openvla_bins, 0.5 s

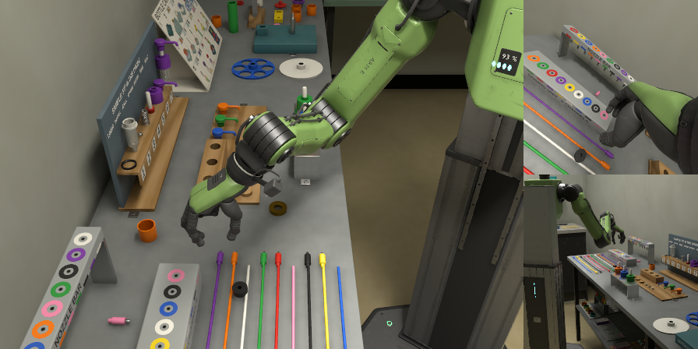R -84 111 944, 3 78 63, -100 7 -4, 40, tips 15 19 124, 24 74 126, 6 74 126, -10 40 66. Base. Camera 857, -3 -78 -62

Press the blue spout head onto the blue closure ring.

129 128 129 128 128 128 107 128 128 128 128 128 128 128 128 128 128 128 128 112 129 102
